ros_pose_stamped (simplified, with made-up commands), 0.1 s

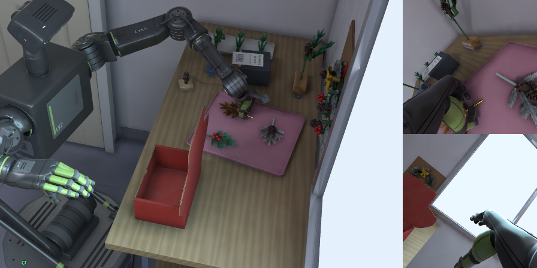R 386 -364 1124, 65 16 -74, 72 19 67, 96, tips 15 -12 123, 21 106 124, 4 106 125, -13 107 122, -28 104 102. L 554 390 826, 0 0 -100, -8 -100 0, 7, tips 18 -28 106, 18 -58 108, 6 -43 74, -10 -40 66, -21 -39 60. Base. Camera 913 -946 2051, -26 67 -70, 91 41 5
right_pose: {position: {x: 0.3862, y: -0.3644, z: 1.1240}, orientation: {x: 0.572, y: 0.738, z: 0.282, w: 0.220}}
right_gripper: {position: 0.0960}
right_thumb: {thumb_x: 0.0150, thumb_y: -0.0121, thumb_z: 0.1231}
right_index: {index_x: 0.0211, index_y: 0.1057, index_z: 0.1242}
right_middle: {middle_x: 0.0040, middle_y: 0.1063, middle_z: 0.1253}
right_ring: {ring_x: -0.0125, ring_y: 0.1067, ring_z: 0.1216}
right_little: {little_x: -0.0281, little_y: 0.1044, little_z: 0.1022}
left_pose: {position: {x: 0.5543, y: 0.3896, z: 0.8255}, orientation: {x: -0.999, y: 0.040, z: 0.002, w: 0.002}}
left_gripper: {position: 0.0073}
left_thumb: {thumb_x: 0.0176, thumb_y: -0.0285, thumb_z: 0.1063}
left_index: {index_x: 0.0183, index_y: -0.0582, index_z: 0.1077}
left_middle: {middle_x: 0.0063, middle_y: -0.0433, middle_z: 0.0744}
left_ring: {ring_x: -0.0097, ring_y: -0.0401, ring_z: 0.0662}
left_little: {little_x: -0.0214, little_y: -0.0390, little_z: 0.0596}
base: {forward: 0.0000, left: 0.0000, turn_left: 0.000}

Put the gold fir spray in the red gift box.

right_pose: {position: {x: 0.3864, y: -0.3641, z: 1.1240}, orientation: {x: 0.572, y: 0.738, z: 0.282, w: 0.221}}
right_thumb: {thumb_x: 0.0149, thumb_y: -0.0120, thumb_z: 0.1231}
left_pose: {position: {x: 0.5544, y: 0.3901, z: 0.8248}, orientation: {x: -0.999, y: 0.040, z: 0.002, w: 0.002}}
left_gripper: {position: 0.0053}
left_thumb: {thumb_x: 0.0177, thumb_y: -0.0287, thumb_z: 0.1063}
left_index: {index_x: 0.0193, index_y: -0.0532, index_z: 0.1077}
left_middle: {middle_x: 0.0062, middle_y: -0.0433, middle_z: 0.0746}
left_ring: {ring_x: -0.0098, ring_y: -0.0402, ring_z: 0.0667}
left_little: {little_x: -0.0212, little_y: -0.0390, little_z: 0.0595}
